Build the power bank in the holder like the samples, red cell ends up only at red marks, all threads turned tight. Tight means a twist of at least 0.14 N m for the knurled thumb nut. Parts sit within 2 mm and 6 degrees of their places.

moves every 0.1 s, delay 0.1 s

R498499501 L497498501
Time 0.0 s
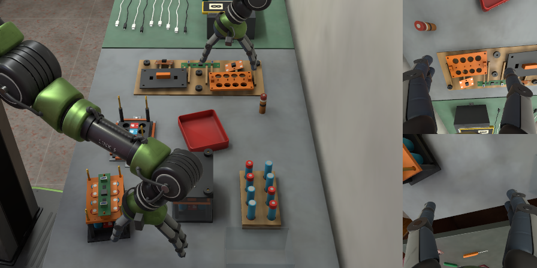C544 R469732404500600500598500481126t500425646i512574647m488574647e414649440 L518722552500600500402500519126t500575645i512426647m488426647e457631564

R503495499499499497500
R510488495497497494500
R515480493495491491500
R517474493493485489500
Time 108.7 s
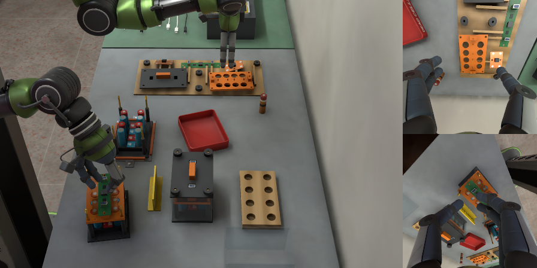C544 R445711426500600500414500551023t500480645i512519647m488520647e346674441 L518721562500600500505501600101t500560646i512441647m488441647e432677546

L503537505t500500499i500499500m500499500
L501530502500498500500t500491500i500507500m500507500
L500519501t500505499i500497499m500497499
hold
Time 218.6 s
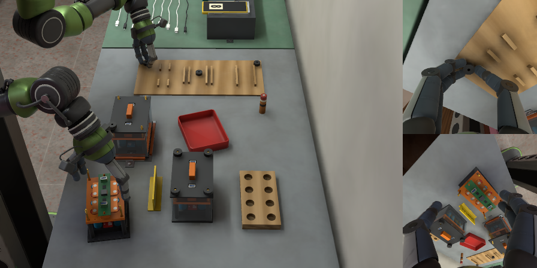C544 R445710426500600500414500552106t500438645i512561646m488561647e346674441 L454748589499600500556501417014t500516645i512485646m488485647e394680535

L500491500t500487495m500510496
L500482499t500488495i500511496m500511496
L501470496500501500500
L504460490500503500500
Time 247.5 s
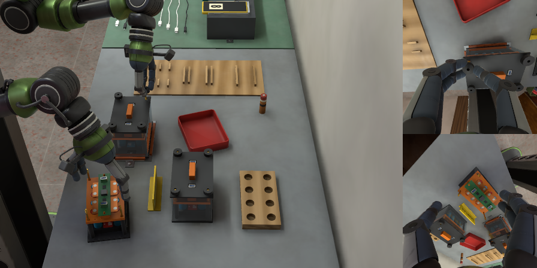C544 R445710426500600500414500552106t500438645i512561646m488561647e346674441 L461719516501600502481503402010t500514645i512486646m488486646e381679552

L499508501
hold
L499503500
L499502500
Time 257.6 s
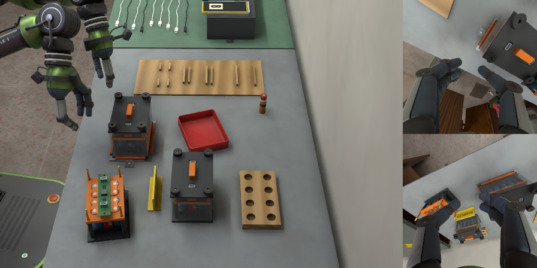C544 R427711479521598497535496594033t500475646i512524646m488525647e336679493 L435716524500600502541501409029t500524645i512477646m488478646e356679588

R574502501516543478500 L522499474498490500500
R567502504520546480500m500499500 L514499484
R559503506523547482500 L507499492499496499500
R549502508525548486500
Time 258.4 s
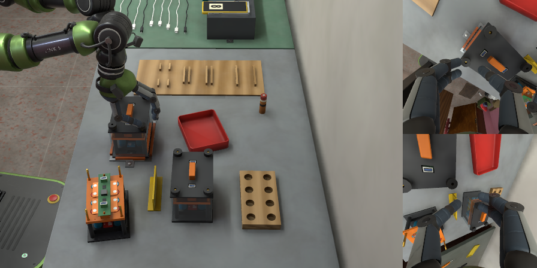C544 R465713482551586497586450512030t500476646i512523646m488523647e364668490 L443716516500600500552499415029t500524645i512477646m488478646e364675581

R510501508524550508500
R503500507522549513500
R497499507521549517500
R491498507519547520500
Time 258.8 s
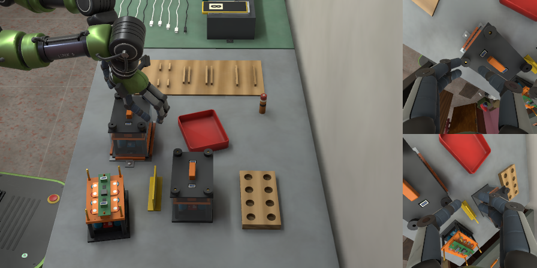C544 R468714484540591494580462454030t500476646i512523646m488523647e372662487 L443716516500600500552499414029t500524645i512477646m488478646e364675581

R487497506516545523500
R484496505513540523500
R483497504509534523500
R485503503506525518500
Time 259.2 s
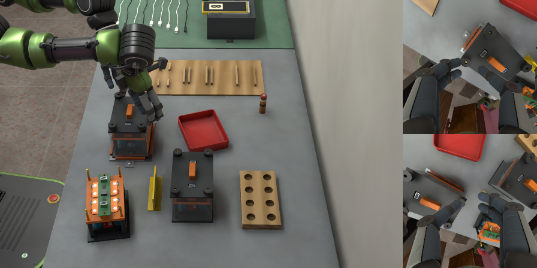C544 R464713486515599497554489416030t500476646i512523646m488523647e378657484 L443716516500600500552499414029t500524645i512477646m488478646e364675581

R489509503503517513500
R492510502502510508500
hold
R497502500500502501500
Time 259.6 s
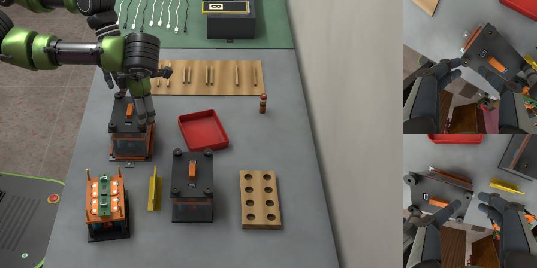C544 R461716486501600500538500407030t500476646i512523646m488523647e381655483 L443716516500600500552499414029t500524645i512477646m488478646e364675581

hold
R499499500
hold
hold
hold
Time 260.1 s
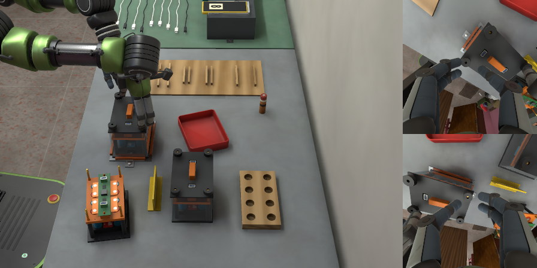C544 R460716486500600500537500407030t500476646i512523646m488523647e381655483 L443716516500600500552499414029t500524645i512477646m488478646e364675581

hold
hold
R499498501
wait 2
R497502504500507500500 L497503503500507500500
R496506507501513500500t500501500m500499500 L496507505500513501500m500499500
R496512507501512500500t500504498i500497499m500497499 L496512505500512501500t500496499i500503500m500502500
R496515504500508500500t500502500i500498500m500499500 L497515503500508500500t500499500i500502500m500501500
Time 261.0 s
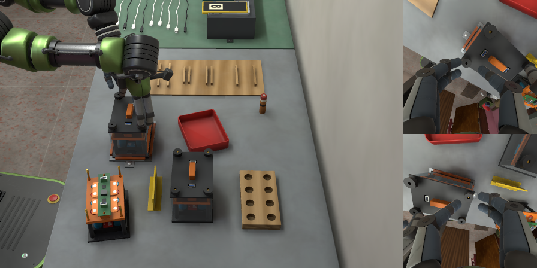C544 R460717487500600500532500405030t500476646i512523646m488523647e380656483 L443717516500600500547500412029t500524645i512477646m488478646e364675581

R498514502t500503499m500498499 L498515502t500497499m500502500
R498513501t500500501m500500501 L498513501t500500501
R499509501t500502500i500499500m500498500 L499510501t500498500i500502500m500501500
R499506501i500497500 L499507501500500500500i500503500m500502500
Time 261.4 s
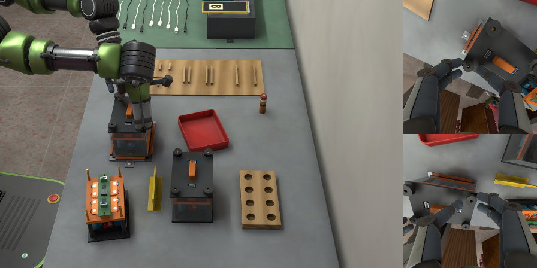C544 R460721488500600500525500403025t500479645i512521646m488521646e379657483 L442722517500600500541500409025t500521645i512479646m488479646e364676582

R499503501t500504500i500490500m500495500 Lt500495500i500510500m500510500
Rt500504500m500495500 Li500504500
Rt500504500i500496500 Lt500496500i500505500m500504500
Rt500504500i500501500m500499500 Lt500496500i500499500m500499500
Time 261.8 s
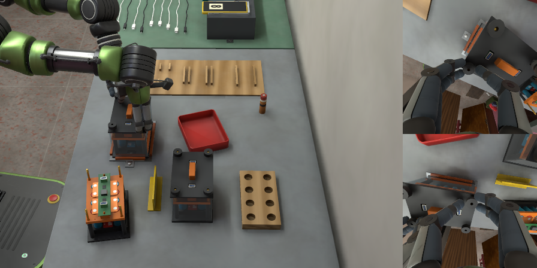C544 R460723488500600500525500403019t500481645i512516647m488518647e379657483 L442724517500600500541500409018t500519645i512484647m488483646e364676582

Rt500504501i500501500m500501500 Lt500496499i500504499m500503499
Rt500500501i500499500m500499500 Lt500489495i500510496m500510496
Rt500507496i500492497m500492497 Lt500486493i500514495m500514495
Rt500515492i500485494m500485494
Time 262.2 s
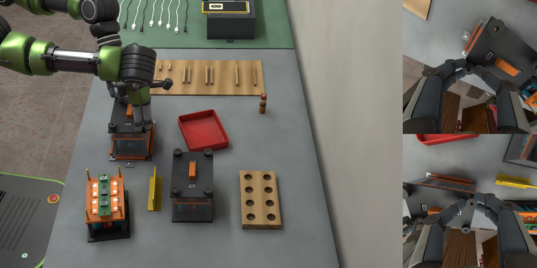C544 R460723488500600500525500403015t500485646i512516647m488518647e379657483 L442724517500600500541500409013t500516645i512485647m488486646e364676582

Rt500519490i500482493m500482493
R499499500500504500500 L499499500500504500500t500487495
R499498500500524500500t500518491 L499499500500524500500
R500498500500547500500 L498499500500546500500
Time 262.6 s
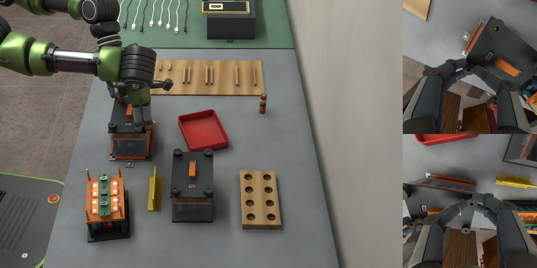C544 R460724488500600500524500403010t500487644i512513646m488514646e379657483 L442724517500600500540500408010t500515644i512487646m488487646e364676582

R500499500500565500500 L498499500500564500500
R500499500500574499500 L498499500499573500500t500484493i500513495m500512495
R499498500501577499500 L498499500499577501500t500486494i500511496m500510496
R499498500501578498500t500514494i500489496m500489496 L498498501498578501500t500489496i500509497m500508497
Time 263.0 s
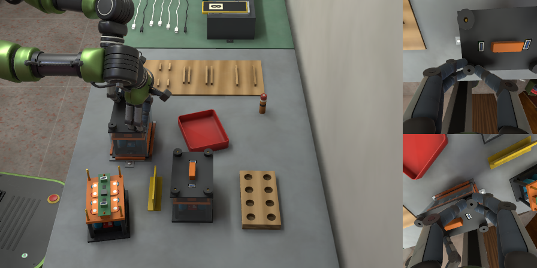C544 R460724488499600499457498410009t500487644i512512646m488514646e369665485 L442724517500600502474502403010t500515644i512487646m488488646e371673580

R499498501501573498500t500505498i500496499m500496499 L498498501499573501500t500496499i500503499m500503499
R499498501501560498500t500499500i500501500m500501500 L498498501499560501500t500501500i500499500m500499500
R499498502501521498500t500498500i500502500m500502500 L498498500499521501500t500502500i500498500m500498500
R499499502500479499500t500498500i500503500m500504500 L499499499500479501500t500503500i500497500m500497500
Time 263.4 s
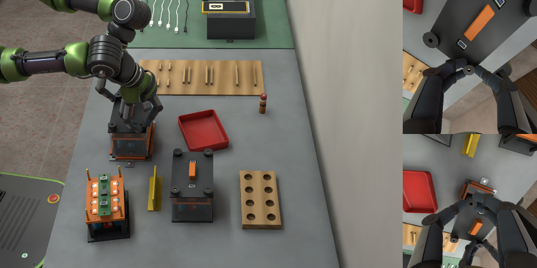C544 R460723487499600500410499457012t500485644i512513646m488515646e358671488 L442724517501600501419501442012t500516645i512486646m488487646e381666573

R499499502500446499500t500497500i500504500m500504500 L500499499500446500500t500504500i500497500m500497500
R499499502500430499500 L500499500500430500500t500502500i500497500
R499498502501423499500t500498500 L499499500499424500500m500498500
R499498502501422499500t500502501i500496500m500496500 L499499500499423500500t500497500i500504500m500503500
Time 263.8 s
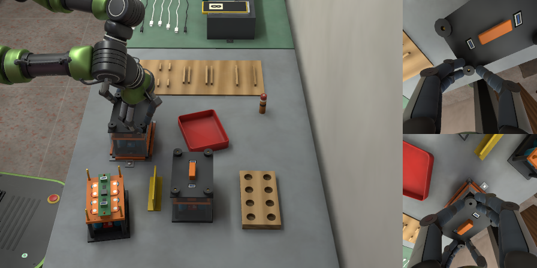C544 R460724488499600499431499428019t500482645i512517646m488519646e362669486 L442724517501600501445501417019t500520645i512483646m488483646e377669576

R499498502501421499500t500503501 L499499500499422500500m500504500
R499498501501423500500 L499499500499424499500t500497500
R499497501502433500500i500499500m500496500 L500498499498434499500t500499500i500504500m500504500
R498497502502450501500m500500501 L500498499498451498500t500496499i500503499m500502499
